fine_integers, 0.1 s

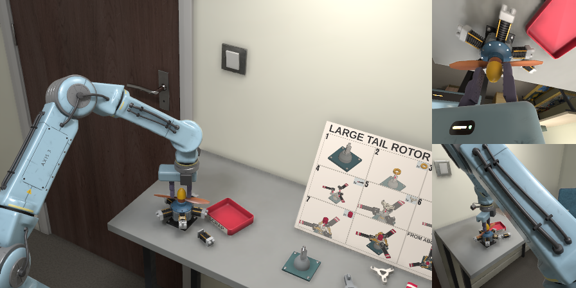R 597 -138 104, 1 0 -100, 50 -87 0, 36. Camera -462 -842 1092, 73 42 -54, 51 -86 2
59748,-13773,10429,-30331,-8122,-96,3562

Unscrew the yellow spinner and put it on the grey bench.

59005,-13947,10429,-31395,-1092,-99,3562
